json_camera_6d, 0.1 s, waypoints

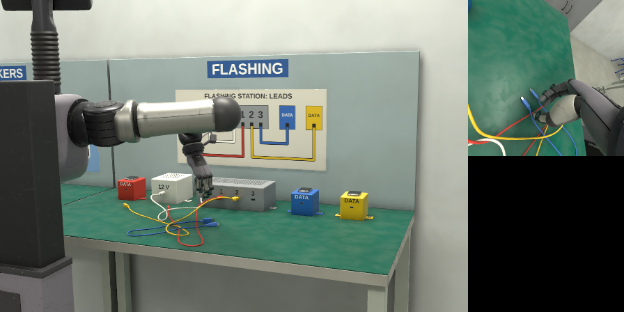R -91 107 1661, -6 90 43, 45 41 -79, 18, tips 12 24 105, 20 55 105, 6 55 106, -8 33 55. Base. Camera 452, -2 -99 -15
{"arm": {"position": [-0.091, 0.107, 1.661], "rotation": [0.891, -0.147, 0.429, 0.450, 0.409, -0.794], "gripper": 0.018, "thumb": [0.012, 0.024, 0.105], "index": [0.020, 0.055, 0.105], "middle": [0.006, 0.055, 0.106], "ring": [-0.008, 0.033, 0.055]}, "base": [0.000, 0.000, 0.000]}

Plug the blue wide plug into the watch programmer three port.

{"arm": {"position": [-0.105, 0.130, 1.653], "rotation": [0.903, -0.220, 0.368, 0.416, 0.240, -0.877], "gripper": 0.019, "thumb": [0.013, 0.024, 0.104], "index": [0.020, 0.055, 0.105], "middle": [0.005, 0.055, 0.106], "ring": [-0.008, 0.033, 0.055]}, "base": [0.000, 0.000, 0.000]}
